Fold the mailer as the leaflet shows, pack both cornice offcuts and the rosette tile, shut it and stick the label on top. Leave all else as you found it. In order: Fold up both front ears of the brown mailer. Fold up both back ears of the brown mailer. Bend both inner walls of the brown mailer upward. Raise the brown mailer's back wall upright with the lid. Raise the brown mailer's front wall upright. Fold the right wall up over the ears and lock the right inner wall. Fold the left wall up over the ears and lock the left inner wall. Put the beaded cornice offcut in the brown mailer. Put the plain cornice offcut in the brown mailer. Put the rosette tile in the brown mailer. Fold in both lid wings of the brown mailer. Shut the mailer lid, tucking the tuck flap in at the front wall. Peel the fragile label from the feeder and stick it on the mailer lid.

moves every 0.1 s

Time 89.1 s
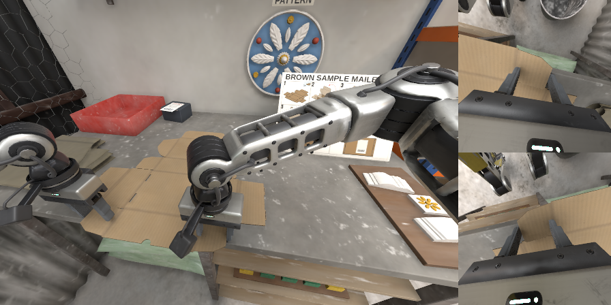C537 R490589289499600500401499515057e560518301 L417589300501600500401501514057e370529244 E500537

R487478502500500494500 L512479498501500505500
R497485501500500502500 L502487499500501498500
R509497499501500511500 L490498501499501490500
R515515498502500514500 L485514502498500487500
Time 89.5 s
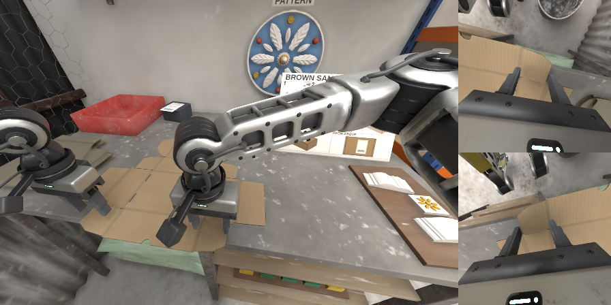C537 R490583289498600500401498515056e561515300 L417583300502600500401502515056e370528243 E500537

R511528498502500513500 L489528502498500487500
R500522500502500511500 L499522500498500489500
R492505501502500510500e511507499 L508505499499500490500
R490488501502500512500e513497496 L511488499499500488500
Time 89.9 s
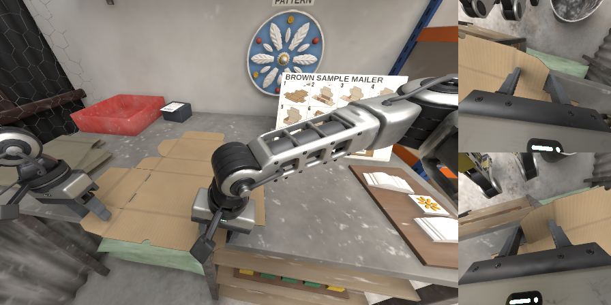C537 R491591289481598503403481514056e571521300 L416591300519598497403519515056e369531239 E500537

R489479501502500514500e519497495 L510479499498500486500
R484475503502500512500 L515476497498500488500
R477478504501500507500 L523479496
R473487505499500498500 L527488496500500502500
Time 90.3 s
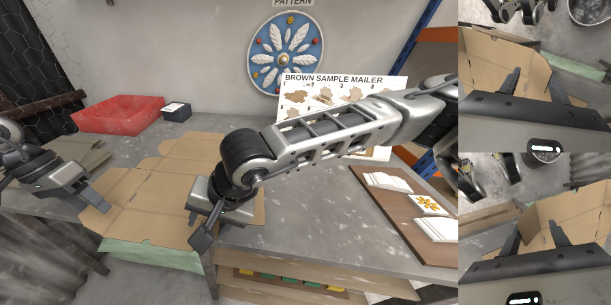C537 R485582290466594506407466514056e574520299 L422582299534594495407534514057e369531238 E500537

R476495504498500490470 L525495497501500509470
R493500501498500488500 L506500499502500512500
R511501498499500489500 L489501502502500511500
R513501498500500493500 L488500502501500507500
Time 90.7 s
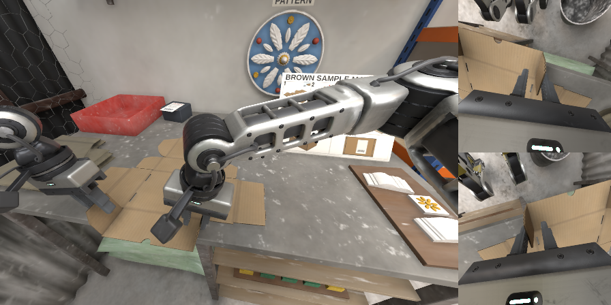C537 R481581290481598503403481515026e562516300 L425581298519598497403520515027e370528243 E500537

hold
L499500500
R500500500500500500474 L500500500500500500474
hold
